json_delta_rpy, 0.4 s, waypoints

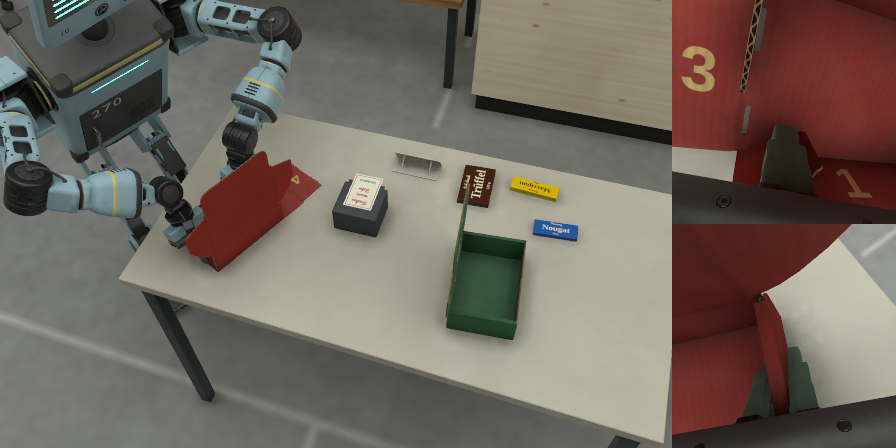R 575 -103 26, 45 2 -89, 5 -100 0, 9. L 493 86 33, 0 -17 -99, 6 -98 17, 0. Base. Camera 1632 -472 1445, -49 37 -78, 68 73 -7

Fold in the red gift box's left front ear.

{"right": {"position": {"x": 0.6, "y": -0.3, "z": -3.8}, "rotation": {"roll": 0.1, "pitch": -1.2, "yaw": 0.0}, "grip": 0.00}, "left": {"position": {"x": -14.3, "y": -11.3, "z": -0.1}, "rotation": {"roll": -0.1, "pitch": 0.0, "yaw": 0.0}}, "base": {"forward": -0.2, "left": 0.0, "turn_left": 0.0}}
